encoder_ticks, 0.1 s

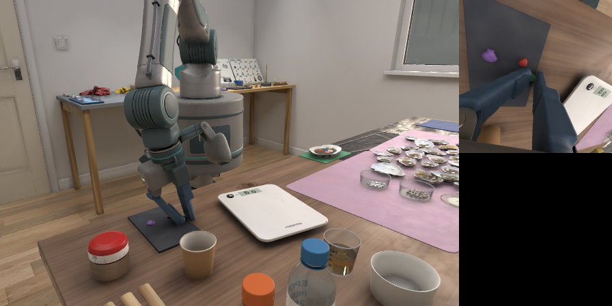R joints 22 58 91 16 42 -53, 560 -170 14, -8 23 -97, -29 92 24, 10. Torso joints 206. Base. Camera 1151 -274 346, -90 31 -31, 33 94 0
2303,2703,3085,2228,2524,1447,10,206,0,0,2048

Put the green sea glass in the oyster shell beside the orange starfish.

2302,2683,3092,2225,2536,1451,9,206,0,0,2048
